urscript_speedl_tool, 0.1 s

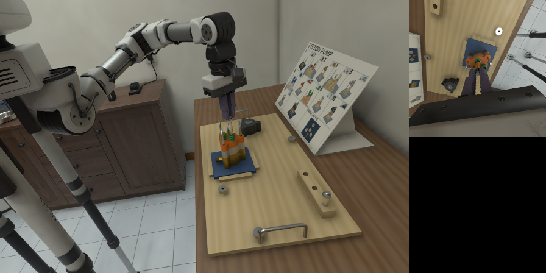R 19 296 592, 0 100 0, -84 0 -54, 11. Base. Camera 504, -9 52 85, 99 17 0

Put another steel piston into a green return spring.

speedl(in_tool([-0.006, 0.002, 0.018, 0.00, 0.00, 0.00]), a=5)
rq_move(255)
set_base([0.000, 0.000, 0.00])
